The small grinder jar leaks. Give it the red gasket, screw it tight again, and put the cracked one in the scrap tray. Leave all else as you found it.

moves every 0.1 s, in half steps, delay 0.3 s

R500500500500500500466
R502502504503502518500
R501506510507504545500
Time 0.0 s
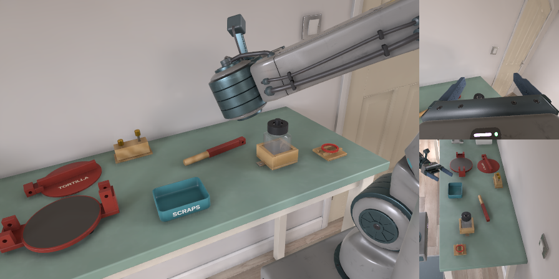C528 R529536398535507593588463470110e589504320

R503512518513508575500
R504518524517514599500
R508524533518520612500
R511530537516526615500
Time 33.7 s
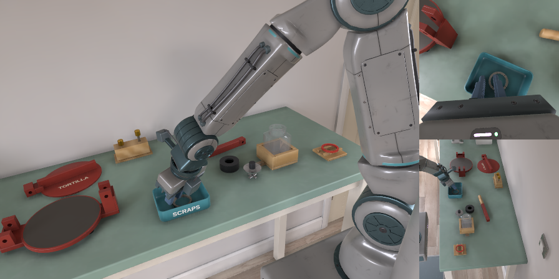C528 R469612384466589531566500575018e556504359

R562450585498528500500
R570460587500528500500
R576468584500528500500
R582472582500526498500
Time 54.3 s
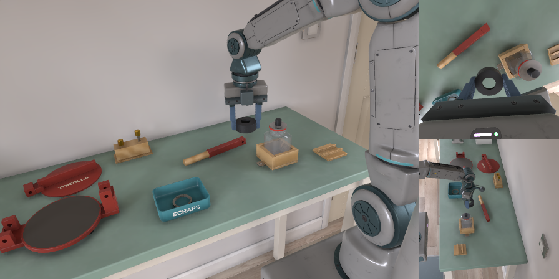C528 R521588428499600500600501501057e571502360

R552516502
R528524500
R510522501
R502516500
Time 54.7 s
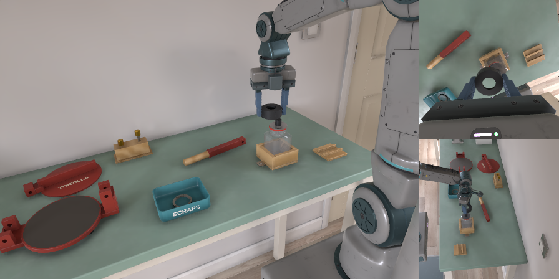C528 R539582429499600500600501501057e575500352

hold
hold
hold
hold
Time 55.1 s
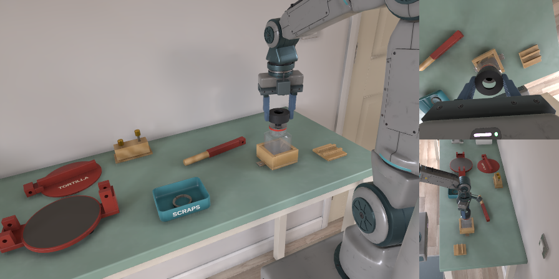C528 R542586430500600500600500501057e575500352

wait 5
R502514502
R502526504
R502530502
R500524500
R500516500
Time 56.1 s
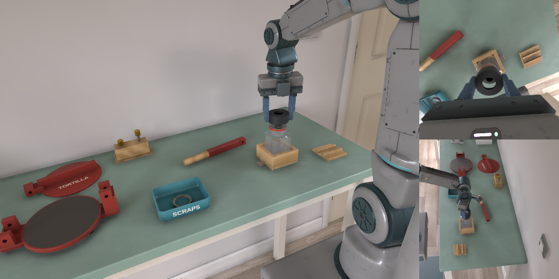C528 R542587430500600500600500501057e575500353

R500516500
hold
hold
R502516500
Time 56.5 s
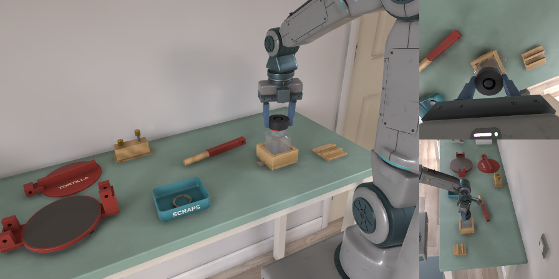C528 R542591430499600500600501501057e575500354

hold
hold
R502496500
R502478500500500494500
R500466498
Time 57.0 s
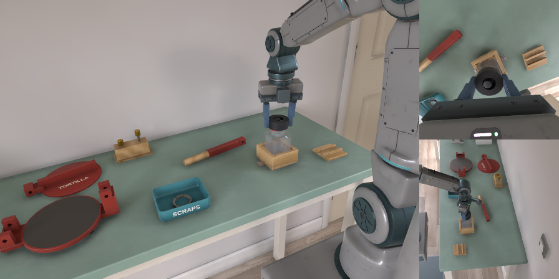C528 R542591430498600500600502501057e575501354

R500466496500500496500
R502484496
R500500500
hold
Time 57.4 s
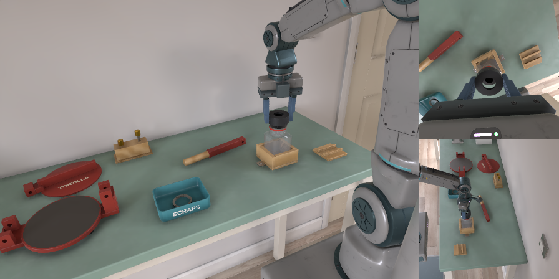C528 R543587430501600501600499501057e575501353

R500502500
hold
hold
hold
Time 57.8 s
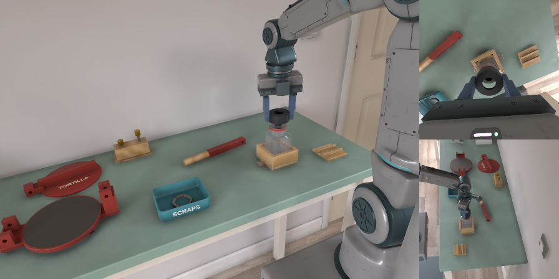C528 R543586429502600500600498501057e575500352

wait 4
R500514502
R498526504
R498532504
R500526500
R500518500
R500512500
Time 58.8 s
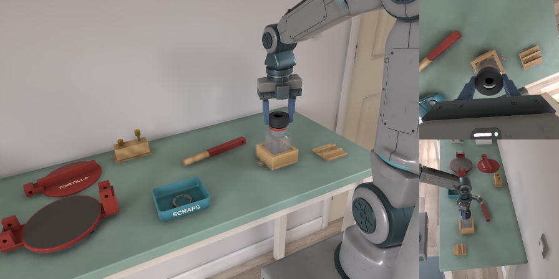C528 R542590430502600500600498501057e574501354

hold
hold
R502502500
hold
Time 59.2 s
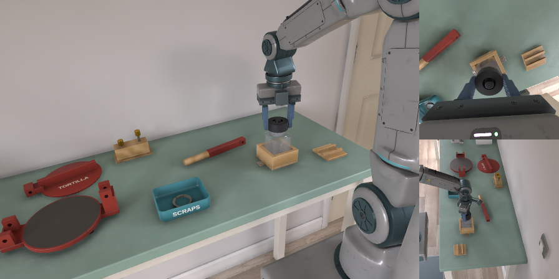C528 R542593430502600500600498501057e574501355

hold
R502502500500546498500
R502502500502594500500
R502502500502616500500
R500502500502618500500
R500502500502618500500
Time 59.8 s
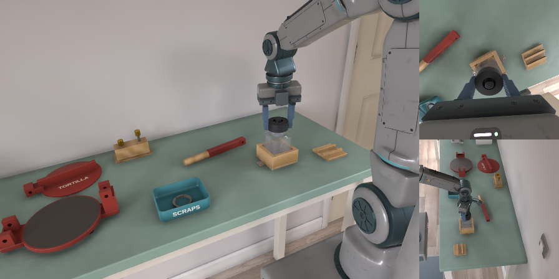C528 R542593430501600500600499491057e574501355

R500502500504618502500
R500504500504618502500
R500504502504618502500
R500504502504618500500
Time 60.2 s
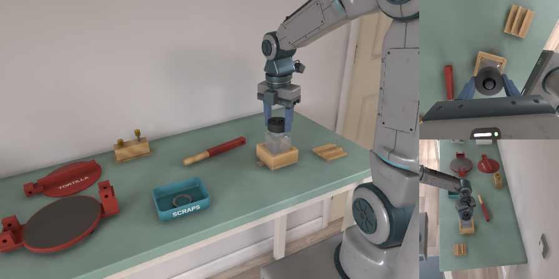C528 R542593430502600500560498420057e574501356

R500504502506618500500
R500504502506618500500
R500504504506618500500
R502504504506616500500
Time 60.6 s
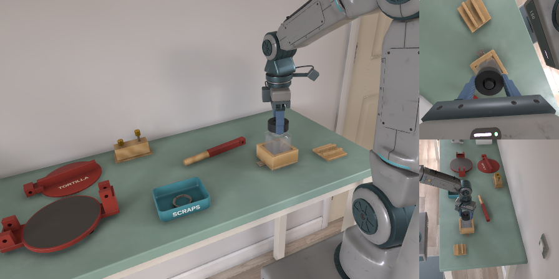C528 R542593430502600499481499402057e574501356

R502504504506616500500
R502504502506618500500
R502504502506618498500
R502504502506618498500
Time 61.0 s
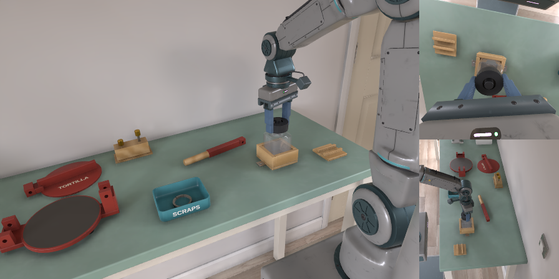C528 R542593430502600498414501448057e574501356

R504504502506618498500
R504504502504618500500
R504504502504618500500
R502504502504618500500
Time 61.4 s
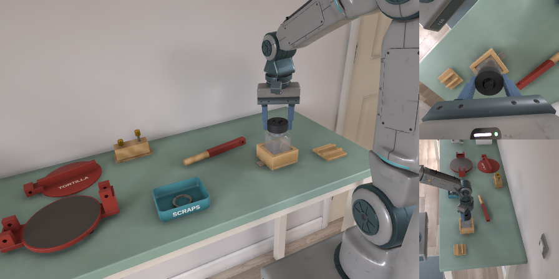C528 R542594430501600499404502529057e574501356

R502504500504618498500
R502504500504618500500
R502504500504616500500
R502504502504616500500
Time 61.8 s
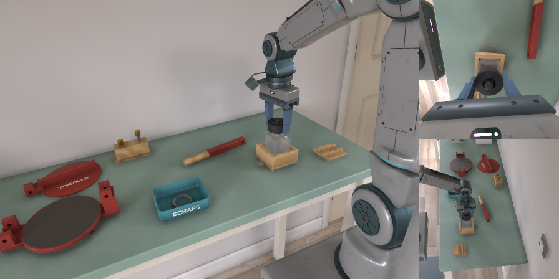C528 R542594430501600499458501591057e574501356

R502504502504610500500
R502504502504572498500
R502504502504530498500
hold
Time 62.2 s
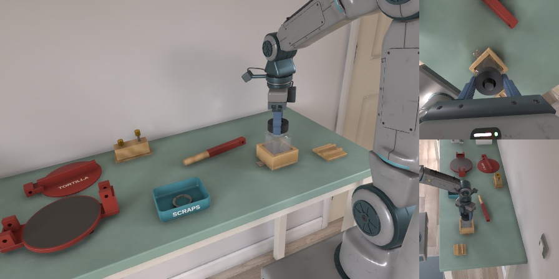C528 R542594430501600499539500592057e574501356

R502504502502500498500
hold
hold
R502504500502496498513
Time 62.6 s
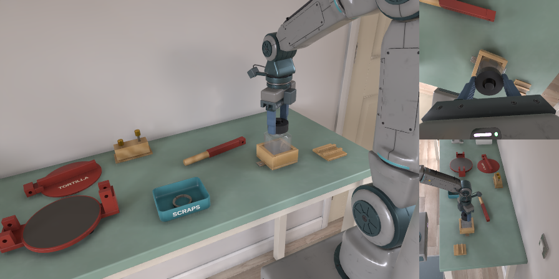C528 R542594430501600499566500575057e574501356

R502504500502486498500
R502504500502450498500
R500500500500410498500
R500498500498386498500
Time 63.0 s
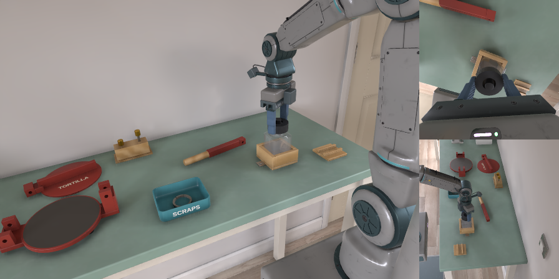C528 R542594430501600499566500575057e574501356

R500498502498382498500
R500500502498382498500
R500500500498384498500
R500500500498384498500
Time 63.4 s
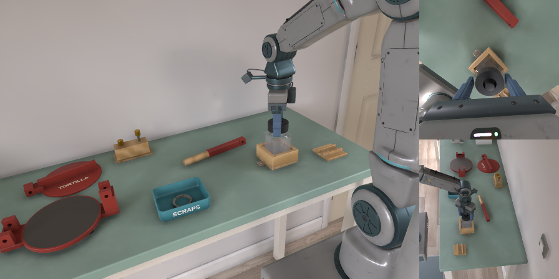C528 R542594430502600500518500598070e574501356

R500500500496382498500
R500500500496382498500
R500500500496382498500
R500500500498382498500
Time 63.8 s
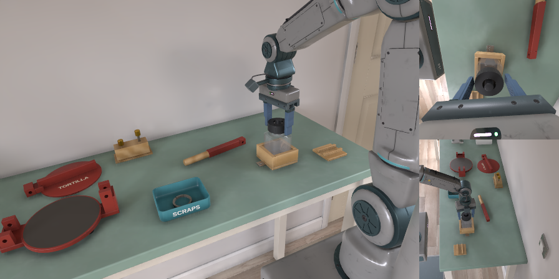C528 R542594430502600500439501579070e574501356

R500500500498382498500
R500500500498384498500
R500500500496384498500
R500500500496382498500
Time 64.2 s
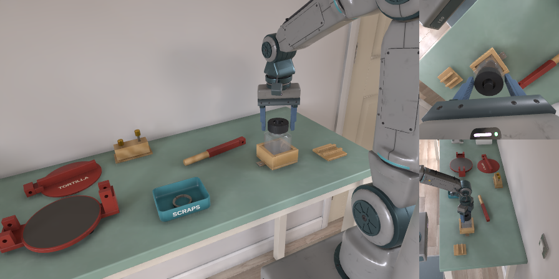C528 R542594430502600500400502507070e574501356

R500500500498382498500
R502500500498384498500
R502500500498390498500
R500500500498426498500
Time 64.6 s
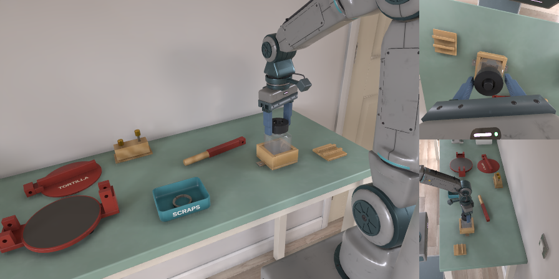C528 R542594430502600500428501431070e574501356

R500500500498468500460
R500498500500494500460
R500500500500510500460
R500500500502550500490
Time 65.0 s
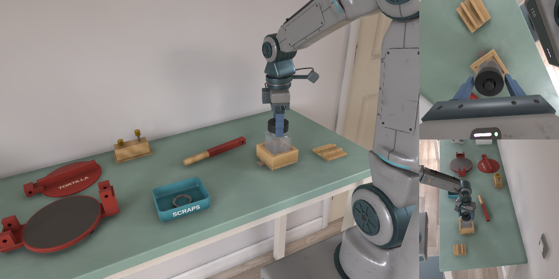C528 R543594430502600500491500400070e574501356

R500500500502592502490
R500500500504614502490
R500502500504618502500
R500502502504618502500
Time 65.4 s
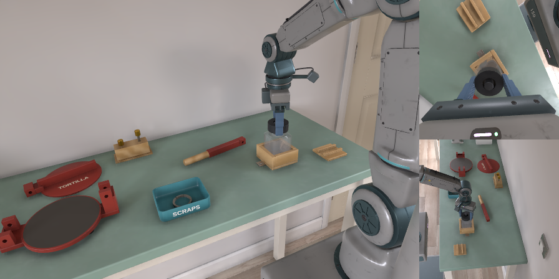C528 R542594430502600500481500402058e574501356

R500502502504618502500
R500502502504616502500
R502502502504616500500
R502502502504618500500
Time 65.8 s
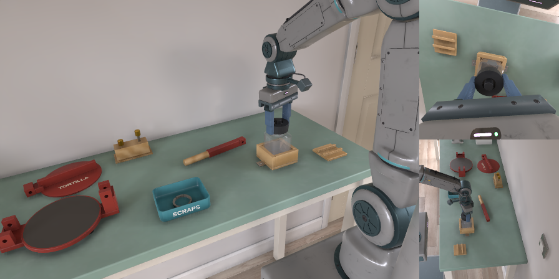C528 R542594430502600499415501447058e574501356

R500502502504618500500
R500502500504618502500
R500502500504618502500
R500502500504618502500
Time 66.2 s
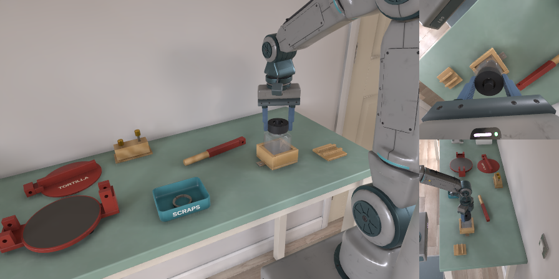C528 R542595430502600499404502527058e574501356

R500502502504618502500
R500502502506618502500
R500502502506618500500
R500502502506618500500
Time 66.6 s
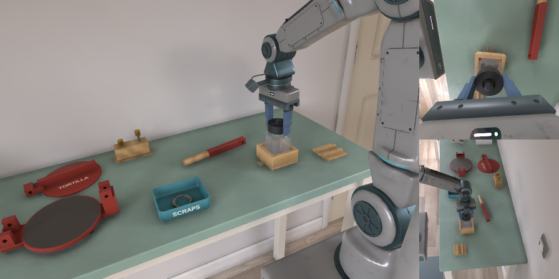C528 R542595430502600499456502590058e574501356

R502502504506610500500
R502502504506570500500
R502502504504528498500
hold
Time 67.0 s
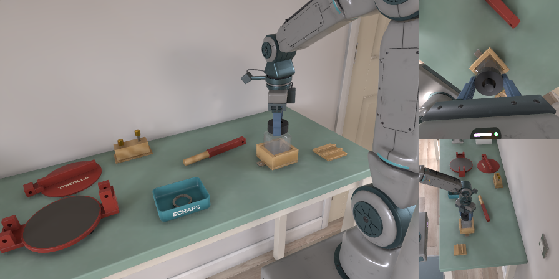C528 R542595430502600498537501593058e574501357

hold
R504502502504498498512
R504502502504488498500
R504502502502448498500
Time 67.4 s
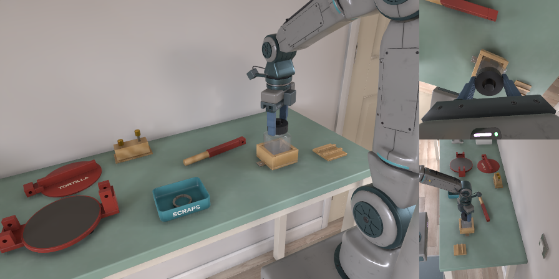C528 R542595430501600498564500576058e574501357

R500500502500408498500
R500498500500388498500
R500500500498384498500
R500500500498382498500
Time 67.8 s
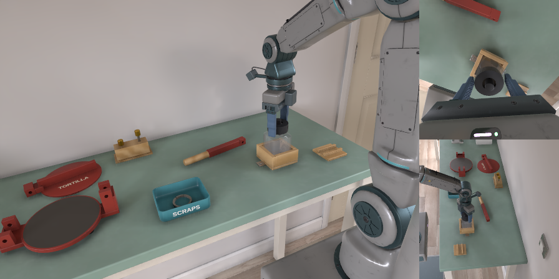C528 R543595430502600499553500585070e574501356

R500500502498382498500
R500500500498382498500
R500500500498382498500
R500500500496384498500
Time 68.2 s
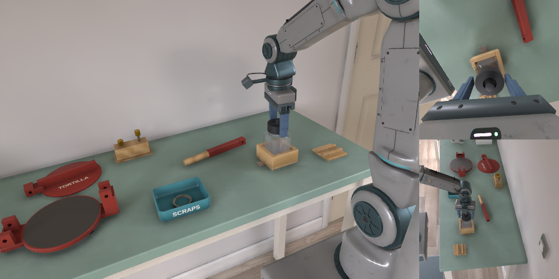C528 R543595430502600500474500597070e574501356

R500500500496384498500
R500500500498382498500
R500500500498382498500
R500500500498382498500
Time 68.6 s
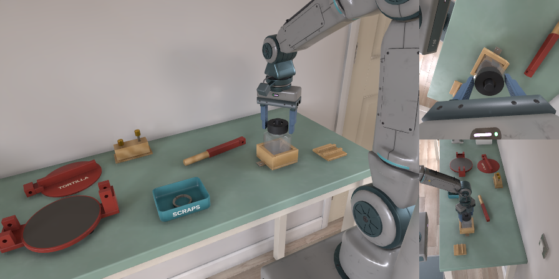C528 R543595430502600500411502546070e574501356

R500500500498384498500
R500500500498384498500
R500498500498382498500
R500500500496382498500
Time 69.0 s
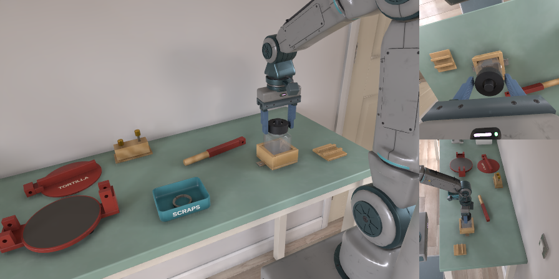C528 R542595430502600500407502464070e574501356

R500500500498390498500
R500500500498428498500
R500500500500468498460
R500500500500494500460
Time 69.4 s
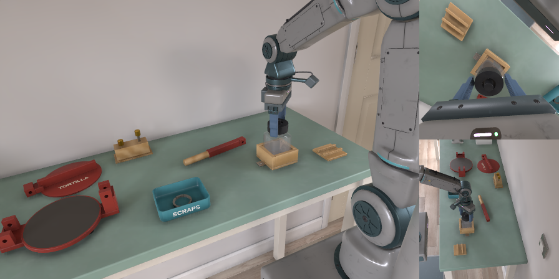C528 R542595430502600500464501407070e574501356

R500500500500510500460
R502500500502550502490
R500500500502590502490
R500500500502614502490
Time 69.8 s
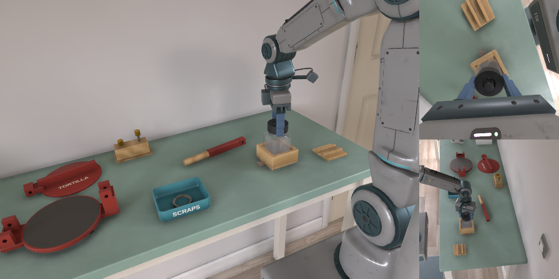C528 R542595430502600500496500400058e574501356

R500500500502618502500
R500500502504618502500
R500500502504618502500
R500500502504618502500
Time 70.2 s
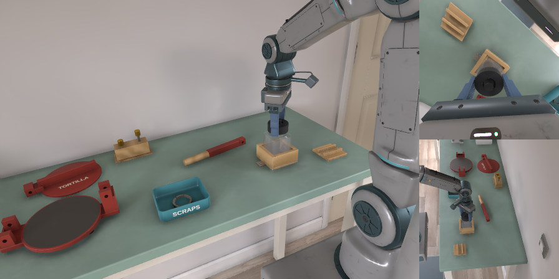C528 R542595430502600499446501416058e574501356

R500500502504616500500
R500502500506616500500
R502502502506618500500
R502502500504618502500
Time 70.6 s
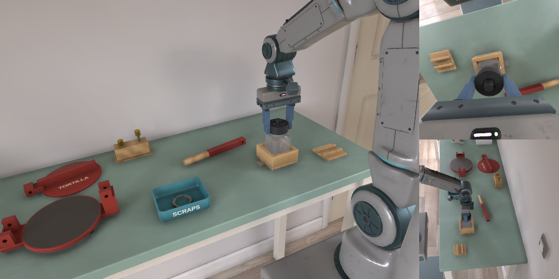C528 R542595430502600499401501484058e574501357

R502502500504618502500
R500502500504618502500
R500502502504618500500
R500502502504618500500
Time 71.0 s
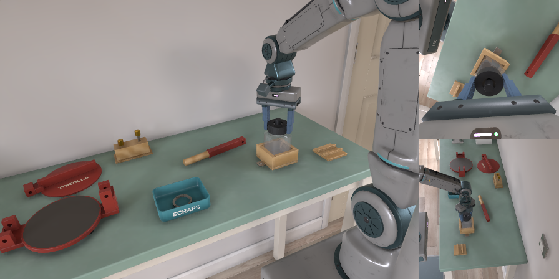C528 R542595430502600500422502563058e574501356

R500502502504616502500
R500502502506616502500
R500502502506610500500
R502502504504572500500
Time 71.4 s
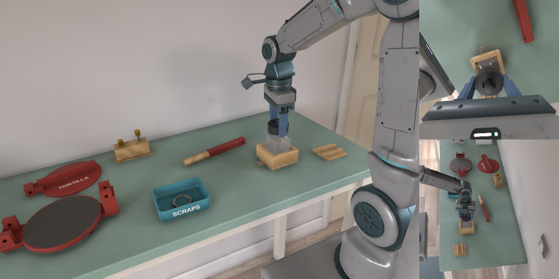C528 R542595430502600499494501600058e573501357

R504500502502534500500
R502500502
R500500502504506498500
hold
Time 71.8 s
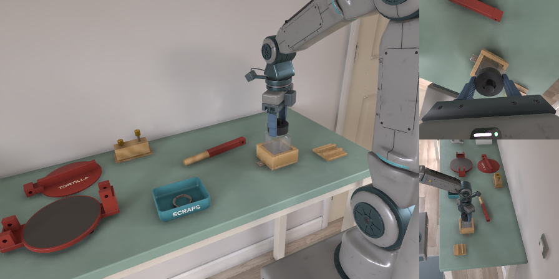C528 R542596430502600499559500580058e573501357

hold
R502500502502506498523
hold
hold
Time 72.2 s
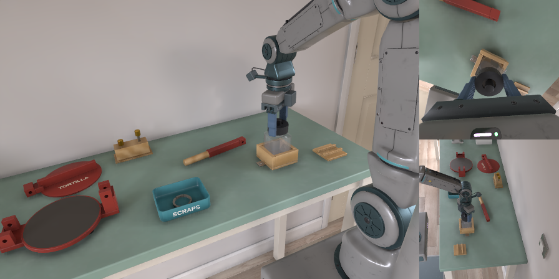C528 R542596430502600499561500579057e573501357

R500500498502502500500
R500498500
R500482500
R500464500502500500500
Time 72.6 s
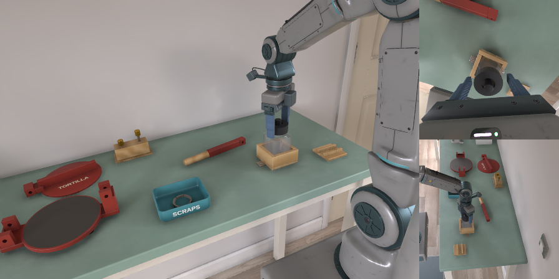C528 R543596430502600499563499578080e573501357

R500450500510496503500
R498446504518490505500
R498444506526486508500
R497446508528486508500
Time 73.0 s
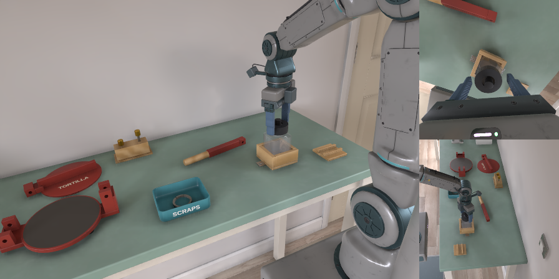C528 R543592430502600500563499578080e574501355

R498446506529486508500
R498446506527486508500
R498452506526486508500
R498460506522488508500
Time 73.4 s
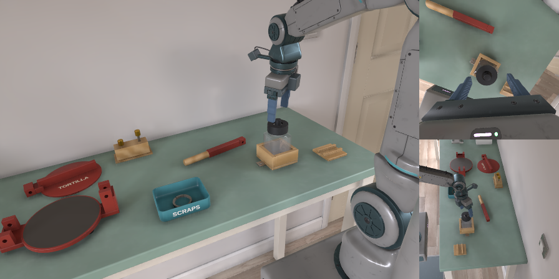C528 R542581431496599516556489582080e578500344

R498478504
R500492500
R500500500500500500500
R500500500
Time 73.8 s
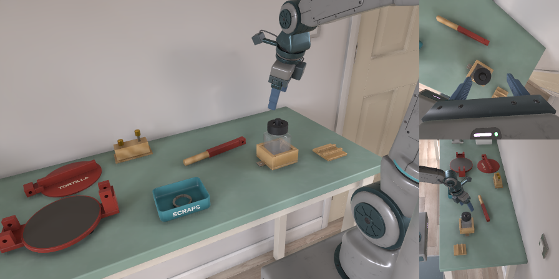C528 R542571433488594533550477584080e582501333

hold
hold
hold
hold
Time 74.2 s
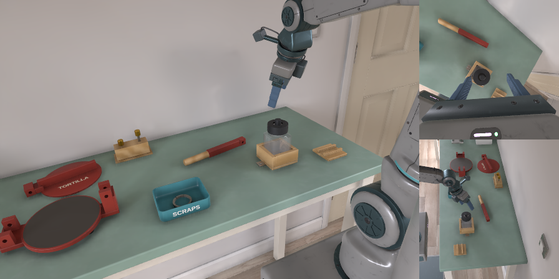C528 R541570432487593535549476584080e583501332

hold
hold
hold
hold
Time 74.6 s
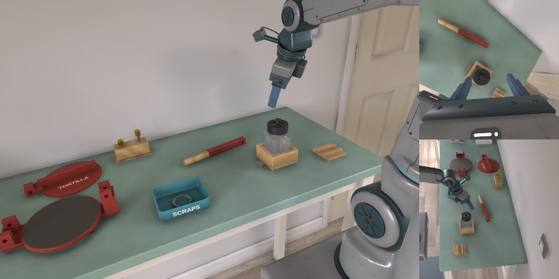C528 R541570433487593534549476584080e583501332

hold
hold
hold
hold
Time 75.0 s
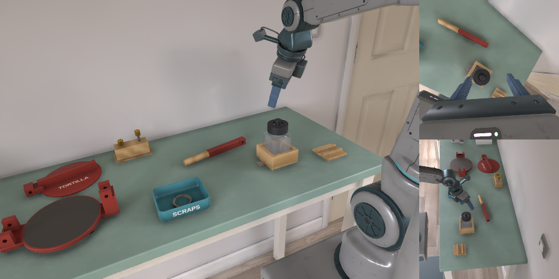C528 R541570433487593534549476584080e583501332

done
